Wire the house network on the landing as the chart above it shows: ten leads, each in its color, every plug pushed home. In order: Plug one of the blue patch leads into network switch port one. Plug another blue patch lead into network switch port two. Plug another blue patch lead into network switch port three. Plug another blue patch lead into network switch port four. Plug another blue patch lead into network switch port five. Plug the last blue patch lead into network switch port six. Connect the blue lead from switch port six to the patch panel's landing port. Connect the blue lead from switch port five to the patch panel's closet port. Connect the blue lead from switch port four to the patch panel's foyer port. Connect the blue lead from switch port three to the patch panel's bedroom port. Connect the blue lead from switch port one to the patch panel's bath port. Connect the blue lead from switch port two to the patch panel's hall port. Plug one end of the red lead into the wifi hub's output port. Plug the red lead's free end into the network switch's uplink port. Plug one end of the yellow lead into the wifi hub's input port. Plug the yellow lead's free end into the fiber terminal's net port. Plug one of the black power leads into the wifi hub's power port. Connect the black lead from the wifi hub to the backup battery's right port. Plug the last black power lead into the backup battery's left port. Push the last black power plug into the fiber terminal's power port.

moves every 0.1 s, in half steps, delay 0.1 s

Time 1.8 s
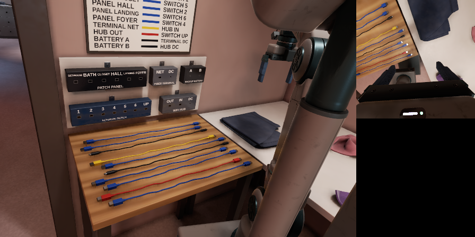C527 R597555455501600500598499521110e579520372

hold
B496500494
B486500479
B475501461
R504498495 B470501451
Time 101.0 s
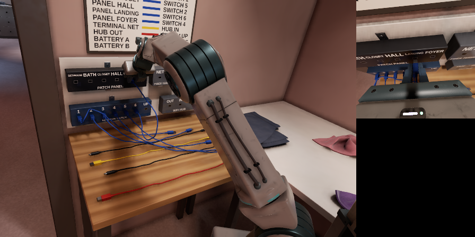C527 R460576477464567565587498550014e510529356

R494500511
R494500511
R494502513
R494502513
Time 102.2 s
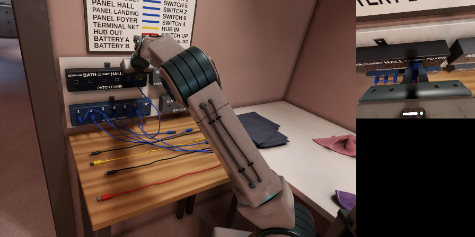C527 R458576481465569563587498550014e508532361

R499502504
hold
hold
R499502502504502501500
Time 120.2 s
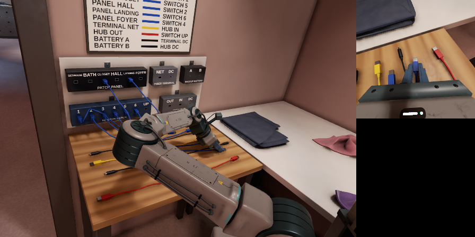C527 R563637457568571519527500404014e482580369

hold
R499498497
R495480490
R491462482500498500500
R479456476500486500500
R466460476500474500500
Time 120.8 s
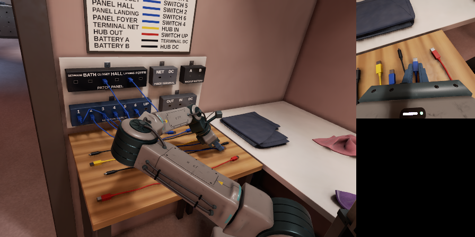C527 R562634455568571519527500404014e482578366

R450466475500460500500
R435474474500448500500
R422478463501442498500
R411476451501440498500e522414379
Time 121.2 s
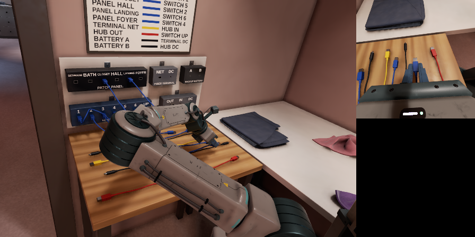C527 R552626450560571537553500415014e481564350

R402476441500440500500e538410376
R397474436500440500500e555408379
R395470435498440499500e569412390
R393464441498442499500
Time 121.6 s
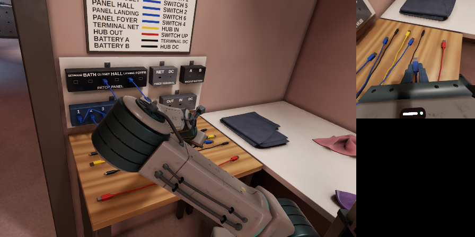C527 R531621438538570560584500446014e489546324

R396448463500442500500
R401430488500444500500
R413414519499450502500
R425408542499456502500
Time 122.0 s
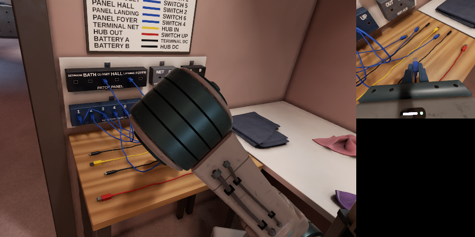C527 R510610430510571570599500486014e506529310

R442404560500462500500
R451404570500468500500
R454406575500470500500
R453414577500472500500
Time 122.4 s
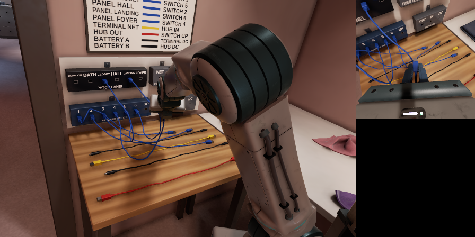C527 R496591441491571570599500514014e522517320

R457432576501474503500
R459456573501478503500
R459476571499480502500
R458490568500482500500
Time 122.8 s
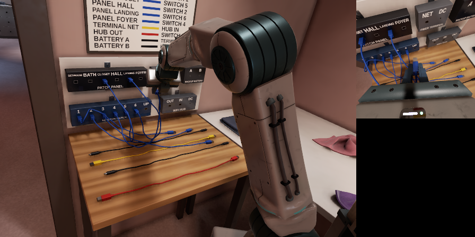C527 R487576457478571567595500532014e528514336

R458504568500482500500
R458514568500484500500
R461520565499486502500e473534567
R466520556499488502500
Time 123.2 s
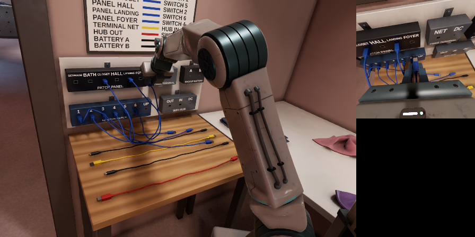C527 R478575471470571563590499544014e524519351

R479514537
R489508521502496501500
R494504506
hold
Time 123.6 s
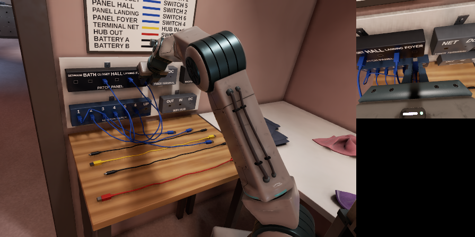C527 R473577480465571562587500549014e520524360

hold
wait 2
R500500500
R499496504
R498494506
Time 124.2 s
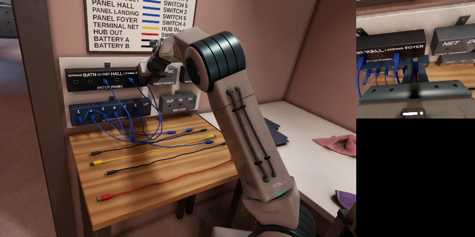C527 R473578480465571562587500549014e520524361

R497492508500498500500
R497492509
R497494509
R495498509
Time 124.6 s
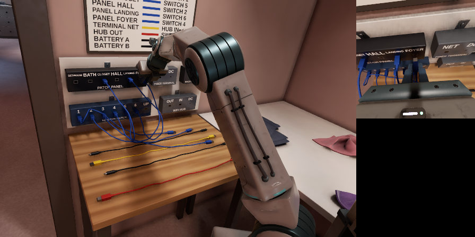C527 R473576481465571561587500550014e520525362

R494498511
R494500511
R494502511
R495500509
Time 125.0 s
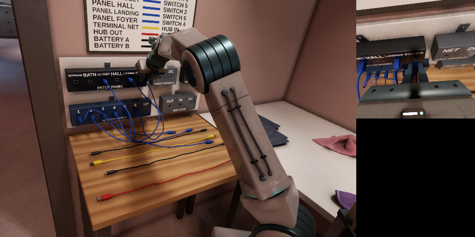C527 R472576484465571561587500550014e519526364

R494502513
R491502514
R491502514
R490502516
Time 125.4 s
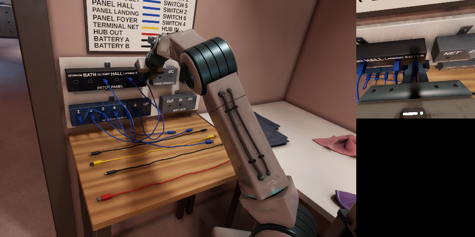C527 R471576485465571561587500550014e518528366

R489502520
R489502520
R489502520
R486502523
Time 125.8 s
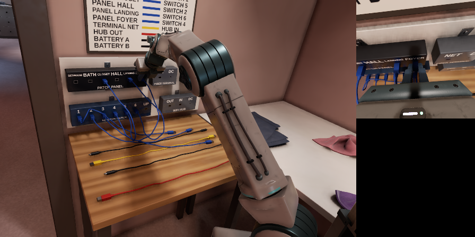C527 R470576486465572560586500550014e517529368

R496504505500500500500
R496504505504500501500
hold
hold
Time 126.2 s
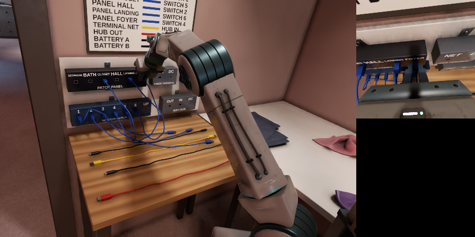C527 R470576486465572560586500550014e517529367

hold
hold
R499502504501500503500
R499502502
hold
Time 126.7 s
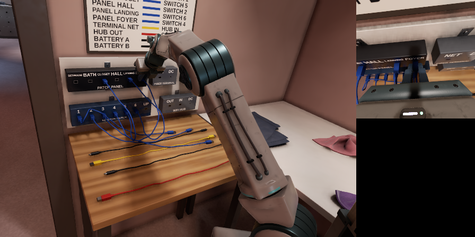C527 R470576486465571561587500550014e518529367

hold
hold
R499502502500500500510
hold
hold
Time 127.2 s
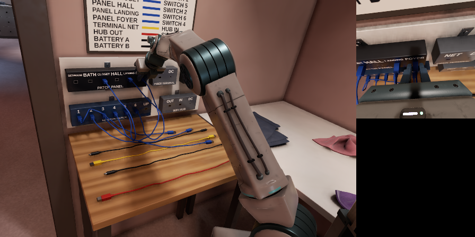C527 R470576486464571561586500550024e518528367

R500498500
R504490493
R510478482
R524470468500506500500
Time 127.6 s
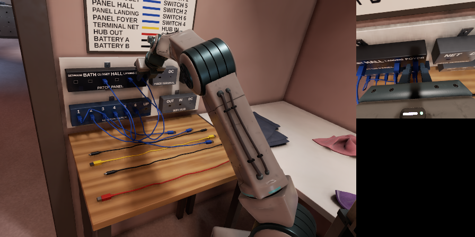C527 R470575486464571561586500550024e518528366

R537474460499512497500
R553496461495522496500
R572528469491536495500
R584556476489546496500
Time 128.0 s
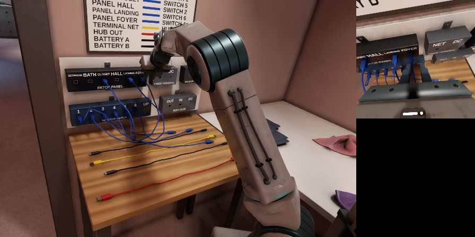C527 R480572478473573563592500540024e521523358

R592568478491552497500
R597572482492556497500
R595572481496558499500e436540478
R594574483498558499500e429550486
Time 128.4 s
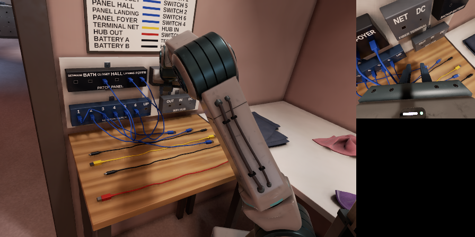C527 R499586474498577564600500503024e514524351

R594574485501558498500
R593572487503558499500
R590572488503558497500
R589572488503558497500
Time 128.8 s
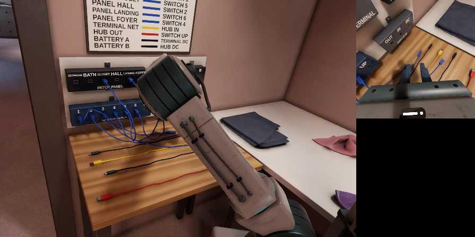C527 R518602471524576560592500462024e500536349

R588574490503558497500
R584570490503554497500
R572564493503548497500
R560558497504540495500
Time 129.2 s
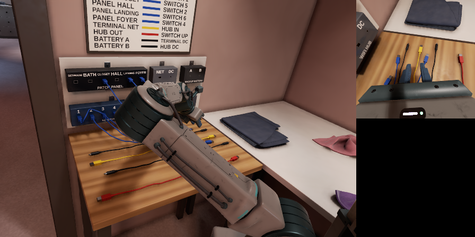C527 R536617469548574547570500428024e488554356

R552556501504536495500
R547554503501534496500
R540550507501530496500
R527540507501522496500
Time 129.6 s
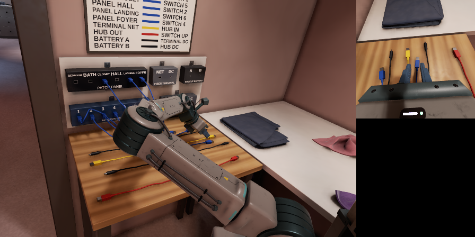C527 R547628469561572533548500413024e484569365

R515526505501512498500
R508510503500506500500
R502502501
hold
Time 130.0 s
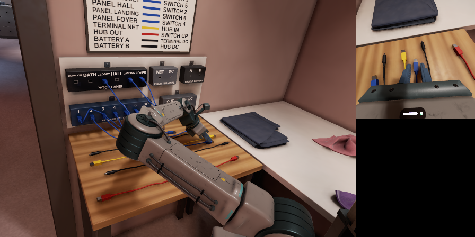C527 R550633470565571528541500409024e484577370

hold
R504508499500502500500
R508514501502504501500e498518506
R508516501
R504514501
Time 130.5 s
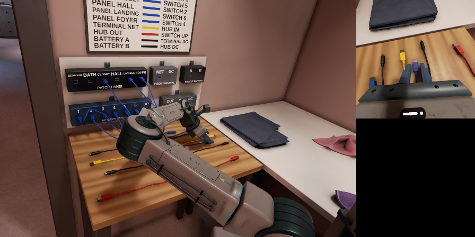C527 R551635470565571528539500408024e484578371

R502512501
R500512500
hold
R500504500500500500476
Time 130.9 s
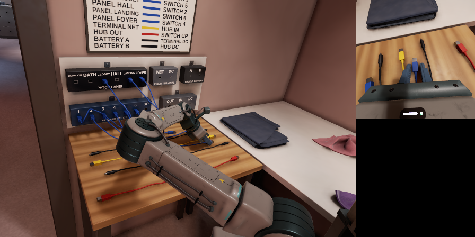C527 R551637470565571528539500408024e484580372

hold
hold
hold
R498500499
R496486492
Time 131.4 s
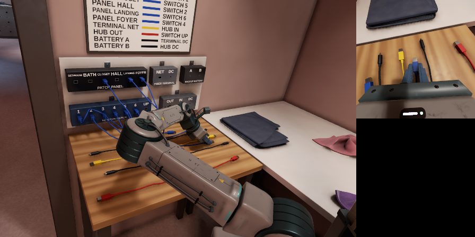C527 R551637470565571528539500408014e484580372

R491468478500496500500
R474454453500484500500
R455454432500472500500
R437462418500460500500
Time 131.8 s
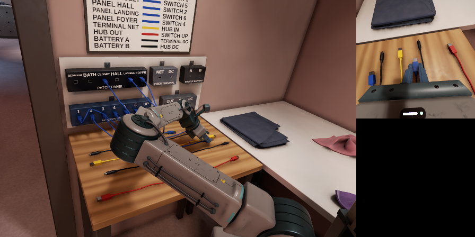C527 R548631463562571533546500411014e482575365

R426472412501454498500
R418478411501454498500
R412482416498456499500
R409484421498460499500
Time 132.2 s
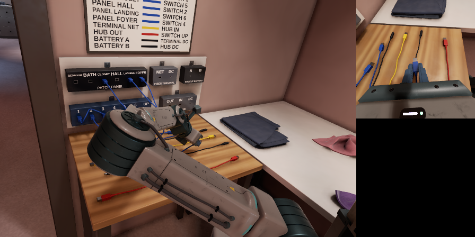C527 R532625445549570552572501431014e481559336

R404484423500464500500
R400486426500466500500
R400486428500468500500e528490398
R399484430500468500500e530496405
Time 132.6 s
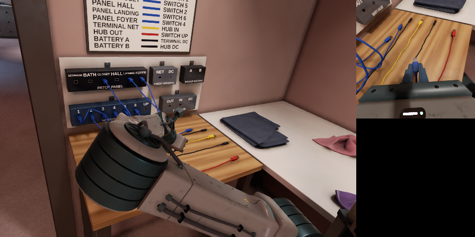C527 R511622429533570563588500453014e487551311

R399482430500468500500
R397478438500466500500
R394472445498466499500
R392460457498466499500
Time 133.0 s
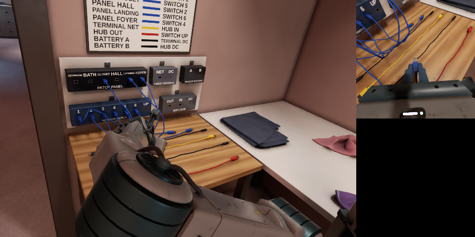C527 R490617415518570569597500475014e494549293

R393450468500466500500
R393440485499466502500
R397432499499468502500
R402426515499472502500
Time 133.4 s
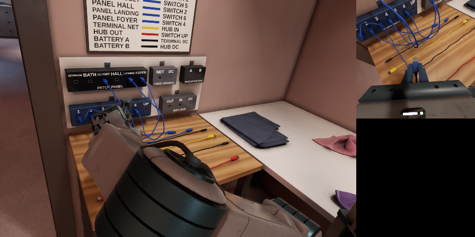C527 R467606409501571571600500499014e501544288

R409420526500474500500
R414418534500474500500
R417418540500474500500e499474561
R418420544499476502500
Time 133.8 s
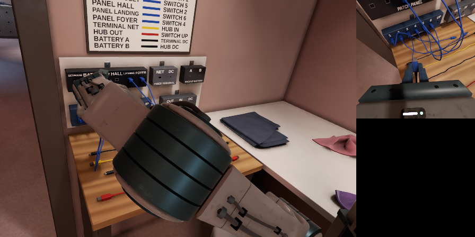C527 R448589414487571569598500518014e503537298

R421430547499478502500
R431448553502480501500
R440466554502480501500
R447484558499482502500
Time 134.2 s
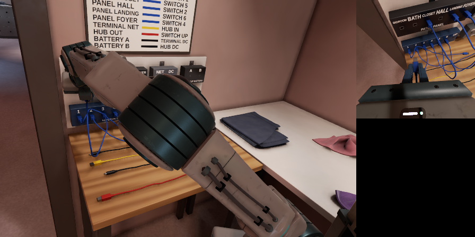C527 R433576424477571567594499533014e500534313

R454496562499484502500
R457508566500486500500
R459514564500486500500
R465516560499488502500
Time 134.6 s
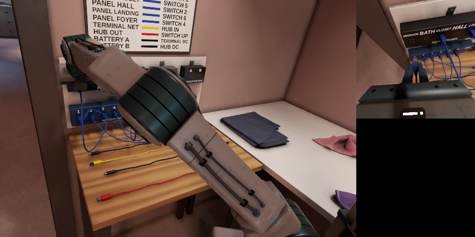C527 R423575437470571564590499543014e496536329

R471516554501488503500
R480512535
R489506520500496500500
R496502507
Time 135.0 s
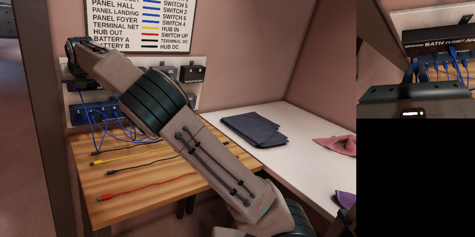C527 R417577447465571562587500549014e493541342

hold
hold
hold
R499498502
R498496506498500499500
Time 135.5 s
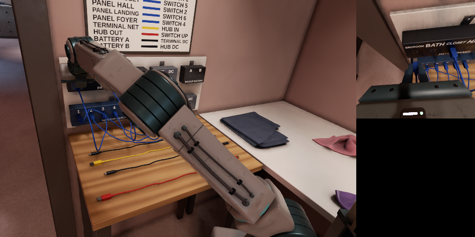C527 R417578447465571561587500550014e493541343

R497494508496500499500
R497494508496500499500
R497494508
R497496509498500499500
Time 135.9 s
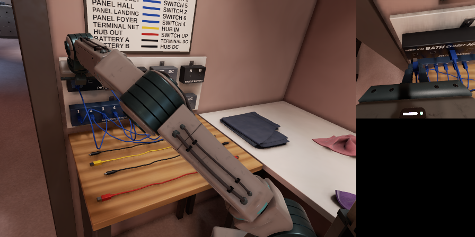C527 R416576449465572560587500550014e493543346

R496498511
R494500511
R494500511
R494500511
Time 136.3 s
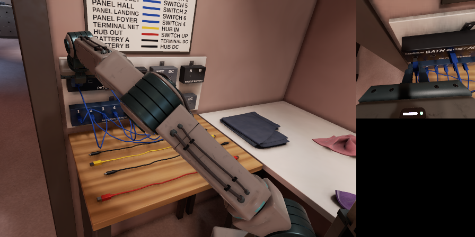C527 R415576451466573559587500550014e492544349

R493502508
R494502511
R492502512
R491502514
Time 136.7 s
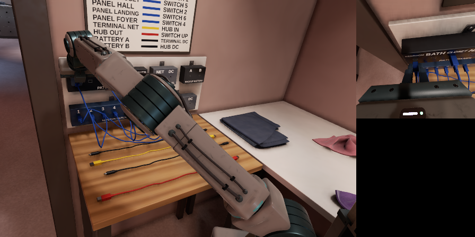C527 R414576453466573559587500550014e492546352

R491502514
R488502517
R487502519
R487502519
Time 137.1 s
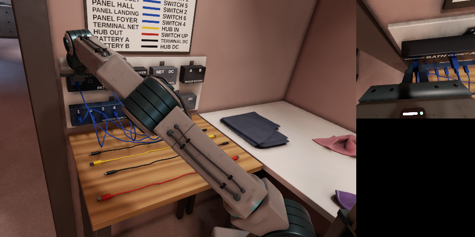C527 R414576454466574559587500549014e492548355

R487502521
R483502524
R497504503502500501500
R497504503503498503500
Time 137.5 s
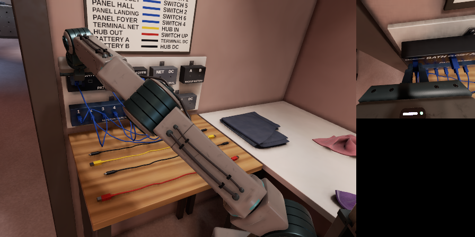C527 R414576454467575558587500549014e491550358

hold
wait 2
R496502505
R496502505502500501500
R497502503504500501500
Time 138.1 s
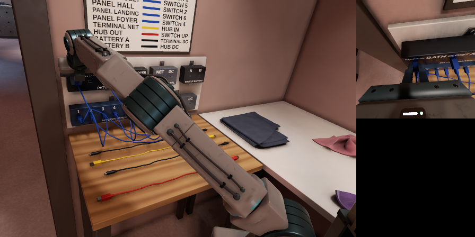C527 R414576454466574558587500550014e492548356

R497502501
hold
hold
R497502501500500500510
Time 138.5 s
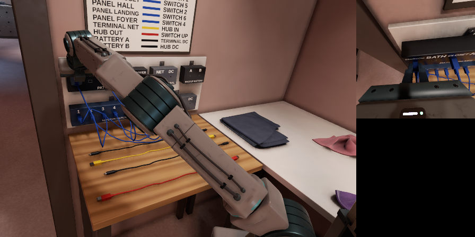C527 R414576454466573559587500550014e492548354

hold
hold
hold
R504492493
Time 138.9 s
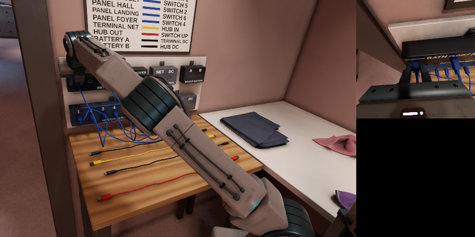C527 R413576454466573559587500550024e491548355

R510478482502500501500
R527464471502502501500
R548458465498506499500
R573462472491514497503
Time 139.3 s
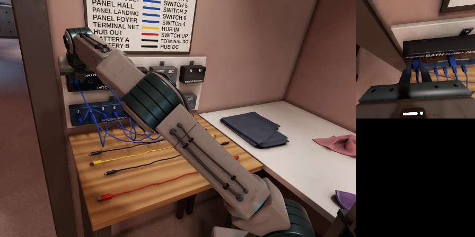C527 R416572451466572560587500550024e493544350

R601478490482524492500
R618492502475528487500
R622498507470530488500
R625498506470532490500e524482517
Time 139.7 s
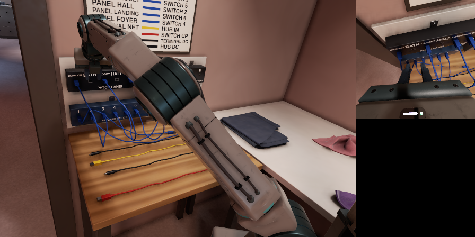C527 R435567448478580556593500537027e500535345

R626498507469532492500e525484521
R625500506468532494503e527484526
R627504511470532496500e529486533
R625514517470534496500
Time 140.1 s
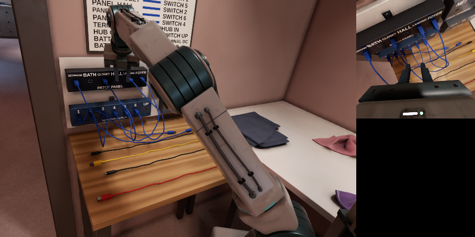C527 R461567449493591540599501515030e505530349

R621526524471536499500
R613540534475538500500
R604552543478540503500
R592564552480540504500
